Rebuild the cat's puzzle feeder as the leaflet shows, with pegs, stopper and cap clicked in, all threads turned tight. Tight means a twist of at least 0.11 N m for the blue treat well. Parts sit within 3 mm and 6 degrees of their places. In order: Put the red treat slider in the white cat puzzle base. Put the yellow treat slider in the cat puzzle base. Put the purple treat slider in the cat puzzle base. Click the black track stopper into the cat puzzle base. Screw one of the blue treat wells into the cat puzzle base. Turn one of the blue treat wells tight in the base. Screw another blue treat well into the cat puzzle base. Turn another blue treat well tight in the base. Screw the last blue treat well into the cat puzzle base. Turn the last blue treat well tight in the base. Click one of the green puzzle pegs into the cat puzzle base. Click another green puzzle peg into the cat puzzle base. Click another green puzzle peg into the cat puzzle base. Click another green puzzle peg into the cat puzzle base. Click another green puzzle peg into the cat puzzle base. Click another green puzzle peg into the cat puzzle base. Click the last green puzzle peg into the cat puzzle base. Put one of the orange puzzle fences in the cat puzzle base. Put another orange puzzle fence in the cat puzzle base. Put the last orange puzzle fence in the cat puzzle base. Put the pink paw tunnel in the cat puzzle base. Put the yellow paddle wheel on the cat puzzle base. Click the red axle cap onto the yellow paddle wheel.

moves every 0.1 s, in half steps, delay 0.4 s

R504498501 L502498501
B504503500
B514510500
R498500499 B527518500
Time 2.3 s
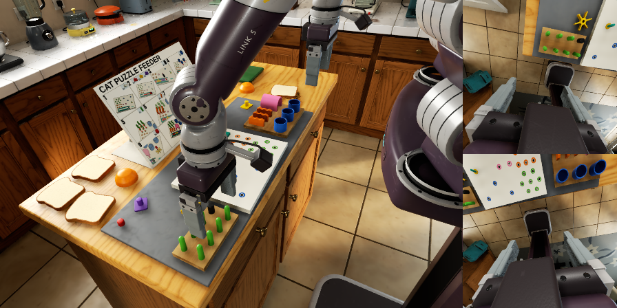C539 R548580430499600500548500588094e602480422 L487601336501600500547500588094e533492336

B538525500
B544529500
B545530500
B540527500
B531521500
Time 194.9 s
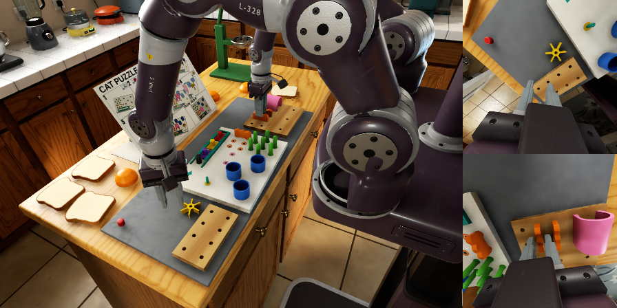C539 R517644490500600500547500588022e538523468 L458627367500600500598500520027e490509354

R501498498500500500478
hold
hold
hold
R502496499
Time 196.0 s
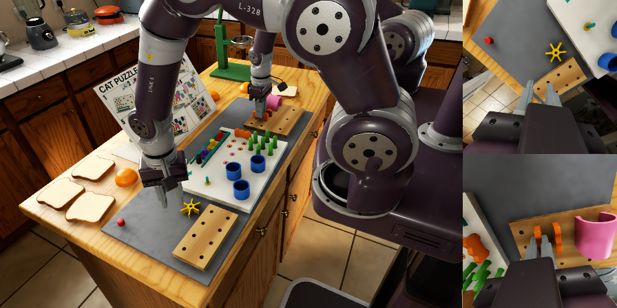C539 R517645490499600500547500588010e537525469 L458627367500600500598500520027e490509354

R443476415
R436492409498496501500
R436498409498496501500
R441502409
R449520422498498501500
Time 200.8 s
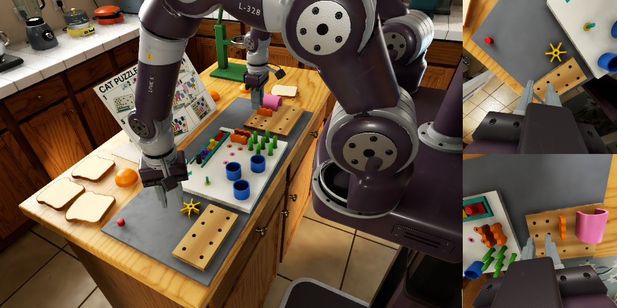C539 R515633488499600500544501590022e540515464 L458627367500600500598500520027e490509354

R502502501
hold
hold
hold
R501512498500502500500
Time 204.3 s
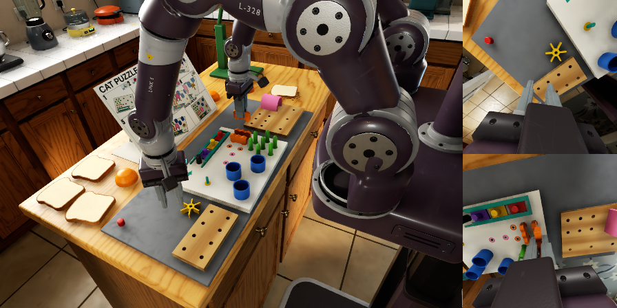C539 R497629463500600501544499590010e530512447 L458627367500600500598500520027e490509354

R497532490
R501518498498500501500
hold
hold
hold
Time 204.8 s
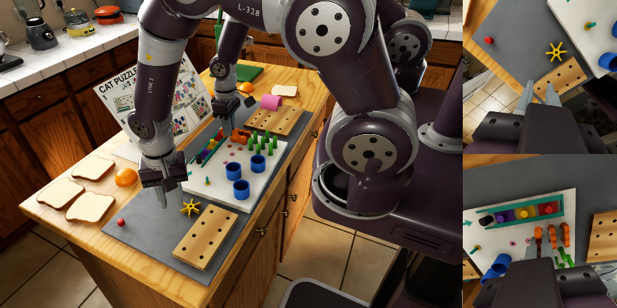C539 R488637449500600501544499590010e522519437 L458627366500600500598500520027e490509354

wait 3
R504498501
hold
R506500498
R511506495
R519514492
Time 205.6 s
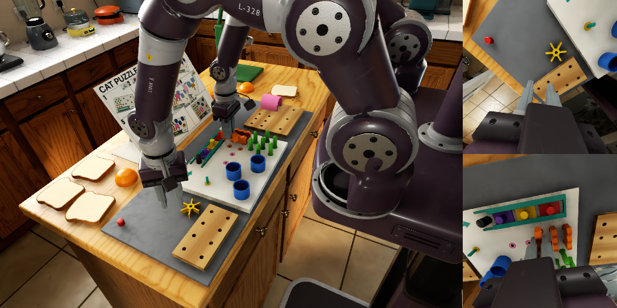C539 R488638449500600500544500590010e521521438 L458627367500600500598500520027e490509354

R520522492
R517526493
R511522496
R504514501
R502512501
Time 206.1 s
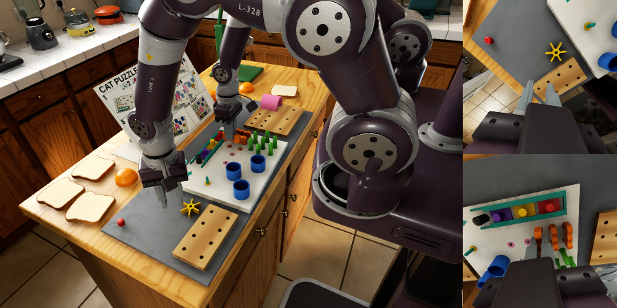C539 R490640448500600500544500590010e521521438 L458627367500600500598500520027e490509354

R502510501
R502504501
hold
hold
R502500501500500500512
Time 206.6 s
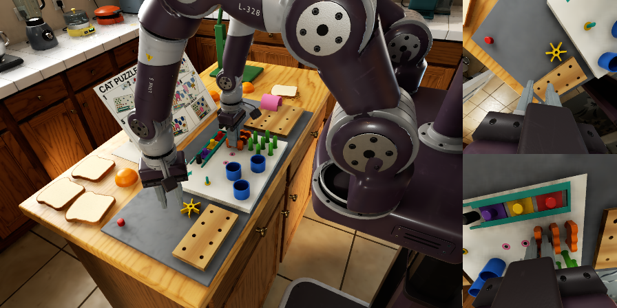C539 R492646447500600500544500590010e519525438 L458627366500600500598500520027e490509354

hold
hold
hold
R504492499
R504478499
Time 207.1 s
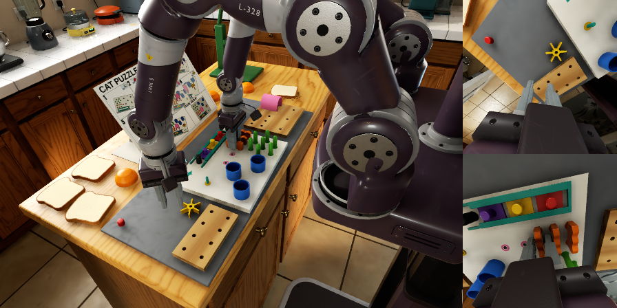C539 R492646447500600500544500590022e519525438 L458627366500600500598500520027e490509354

R505458503500500500503
R510436514
R521436535500502500506
R538460568
R550484589500502500507
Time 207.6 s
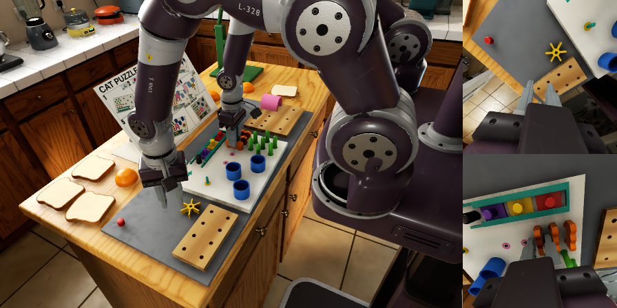C539 R492643448500600500544500590023e520524438 L458627367500600500598500520027e490509354

R553496599
R553500599499500498507
R555500596
R555498596502502499507
R555498596
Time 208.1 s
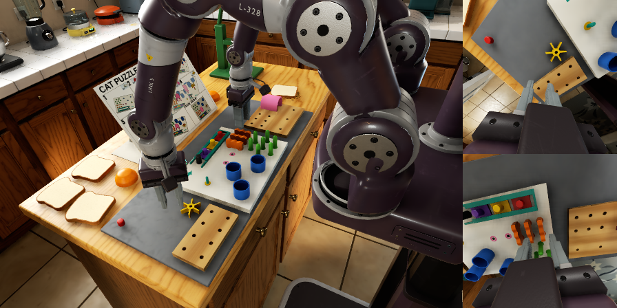C539 R501633463499600500545501589038e529514446 L458627366500600500598500520027e490509354

R555500596502502499508
R553500597
R553500597502502499506
R549498592
R541502573
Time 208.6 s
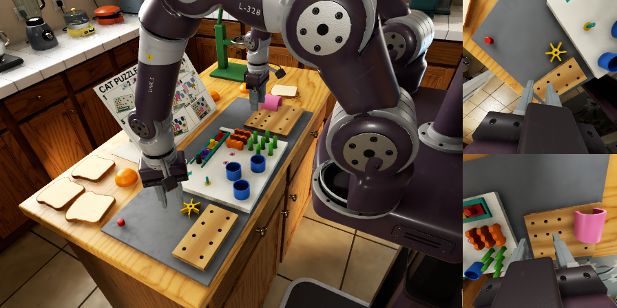C539 R516633489499600500545501589060e540515462 L458627367500600500598500520027e490509354

R526506544
R513508521
R506506506
hold
hold
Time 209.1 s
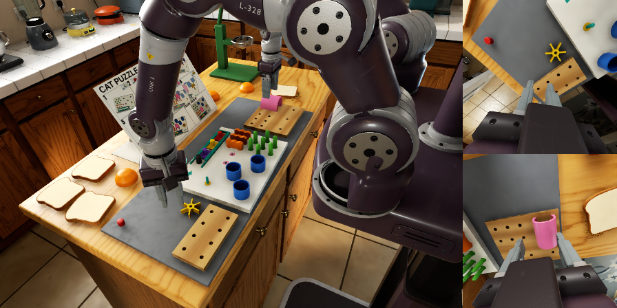C539 R528633511499600499546501589066e550520475 L458627367500600500598500520027e490509354

hold
R502506501
R504516501
R504528499500502500500
R502536499
R502538499
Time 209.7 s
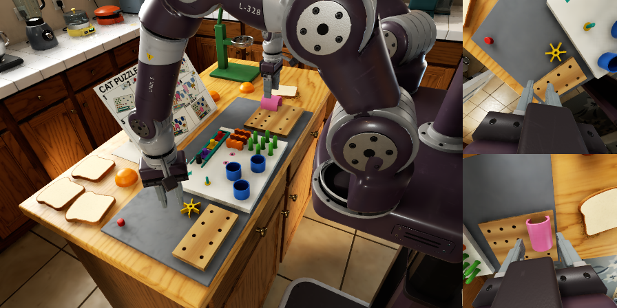C539 R530634513500600500546500589066e551522477 L458627367500600500598500520027e490509354

R501536498
R503524497
R501510498
hold
hold
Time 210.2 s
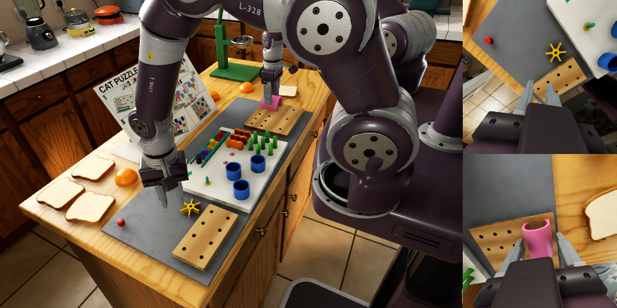C539 R530643514500600500547500588066e550528479 L458627367500600500598500520027e490509354

R501498498500500500460
R501498498500500500460
R501498498500500500460
R501498498500500500490
R501496498500500500490
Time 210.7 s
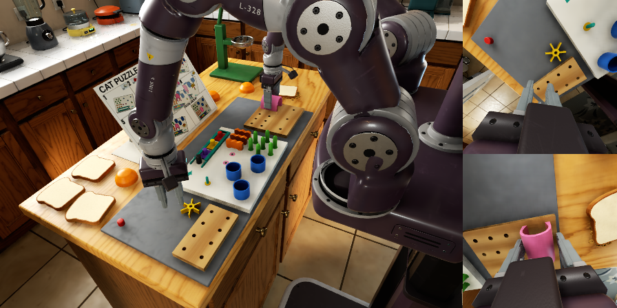C539 R530646514500600500547500588066e550531480 L458627367500600500598500520027e490509354

R501484498500500500490
R501468498
R501440496
R496418487
R480426456500498500500
R466450425
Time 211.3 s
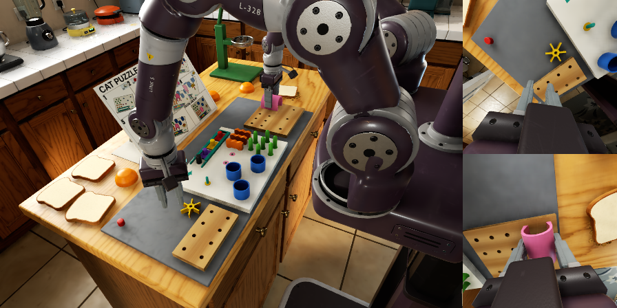C539 R530645514500600500547500588055e550530480 L458627367500600500598500520027e490509354

R457476407
R452490400
R452496398498498501500
R452498398
R454500397
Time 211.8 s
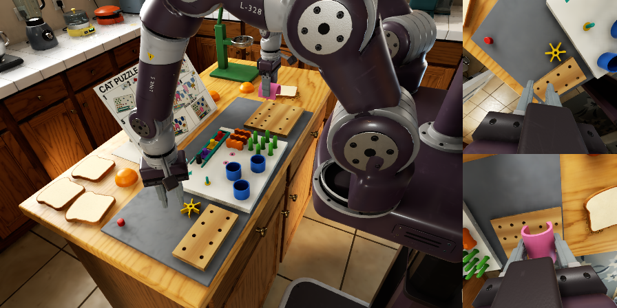C539 R526629505500600501547499589055e549516471 L458627367500600500598500520027e490509354

R452498398500498500500
R452498398
R452498398
R452500400
R452500398498498501500
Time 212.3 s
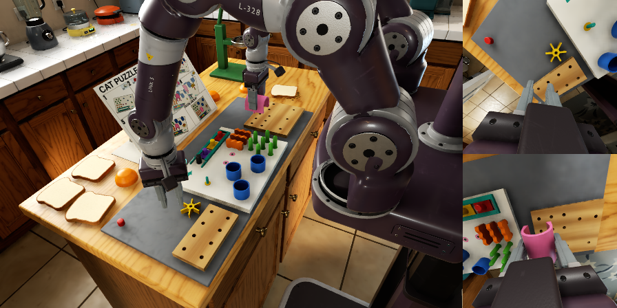C539 R512628479500600501546499589055e539511456 L458627367500600500598500520027e490509354

R454500397
R455502401
R460520416
R470538436498498501500
R484542463
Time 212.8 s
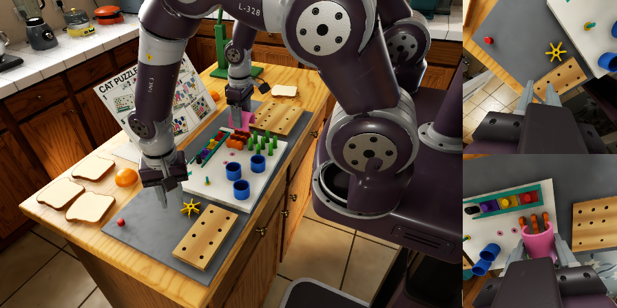C539 R498629453500600501545499589055e529510439 L458627367500600500598500520027e490509354

R496534487
R502520499499500502500
hold
hold
hold
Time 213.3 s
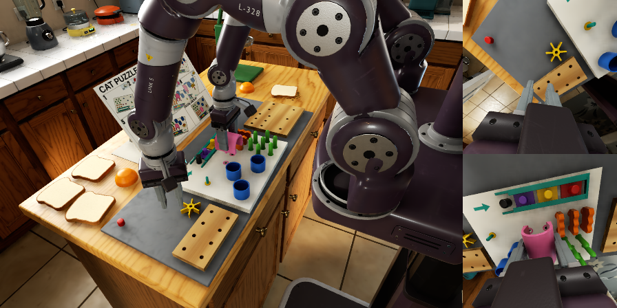C539 R488635434501600501544499590055e521517427 L458627366500600500598500520027e490509354

hold
hold
hold
hold
hold
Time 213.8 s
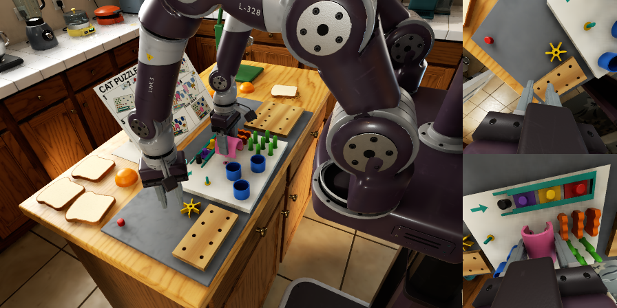C539 R488638433500600500544500590055e520519427 L458627366500600500598500520027e490509354

R502506499
R501516498
R501522498
R502524499
R502520499
R502514499
R502512499
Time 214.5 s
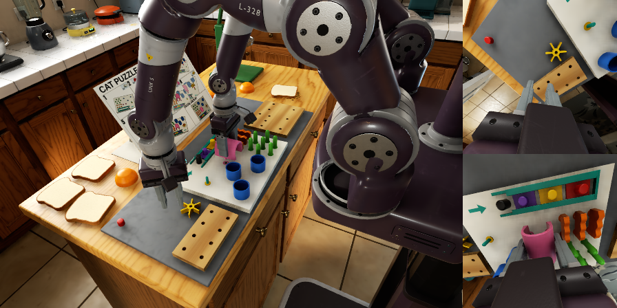C539 R487640433500600500544500590055e520521427 L458627366500600500598500520027e490509354

R502508501
R502504501
hold
hold
R504502501502500499512
